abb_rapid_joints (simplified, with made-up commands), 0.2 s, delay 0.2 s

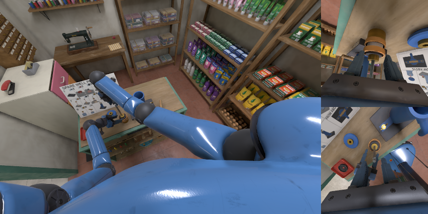R joints -40 57 44 0 -101 -121, 576 195 291, 0 0 -100, -33 -95 0, 34. L joints 20 7 84 44 -79 -77, 551 227 110, 43 -56 -70, 79 61 0, 50. Torso joints 820. Base. Camera 96 -16 901, 51 -13 -85, -24 -97 0
T_ROB_R: MoveAbsJ [-39.6,57.2,44.1,0.0,-101.2,-121.4], v10, fine, tool0;
T_ROB_R: g_MoveTo 34.4;
T_ROB_L: MoveAbsJ [20.0,7.1,84.0,43.7,-78.5,-76.8], v10, fine, tool0;
T_ROB_L: g_MoveTo 50.0;
Set_torso [819.7];
Set_base [0.0,0.0,0.0];

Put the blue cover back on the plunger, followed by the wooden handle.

T_ROB_R: MoveAbsJ [-39.6,57.4,44.2,0.0,-101.6,-121.3], v10, fine, tool0;
T_ROB_L: MoveAbsJ [20.4,7.0,84.1,43.7,-78.9,-77.0], v10, fine, tool0;
Set_base [0.1,0.2,0.0];
